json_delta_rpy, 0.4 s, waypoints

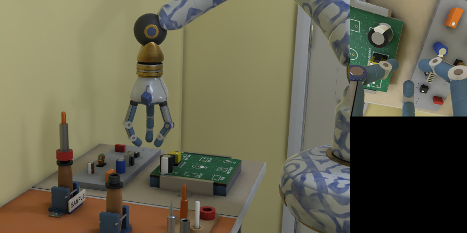R 495 -221 91, 1 1 -100, 86 -51 0, 34, tips 0 -25 146, 21 13 146, -21 12 146. Base. Camera 419 1029 455, 1 -97 -24, -100 -2 2

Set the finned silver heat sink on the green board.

{"arm": {"position": {"x": 42.1, "y": -43.1, "z": -20.6}, "rotation": {"roll": -0.6, "pitch": 0.3, "yaw": -15.0}, "grip": 0.25, "thumb": {"thumb_x": 0.0, "thumb_y": -0.6, "thumb_z": 0.4}, "index": {"index_x": 0.1, "index_y": 0.3, "index_z": 0.1}, "middle": {"middle_x": 0.0, "middle_y": 0.3, "middle_z": -0.2}}, "base": {"forward": 0.0, "left": 0.1, "turn_left": 0.0}}
